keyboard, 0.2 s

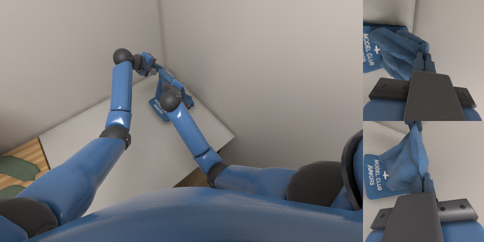R -35 595 535, 2 53 85, 55 -71 43, 7. L -121 591 640, 48 70 53, 56 -71 43, 6. Base. Camera 1641, 0 87 49, 100 0 0

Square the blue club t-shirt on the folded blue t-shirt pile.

R> d16 r14 w12 x1 L> d15 r14 w12 x1
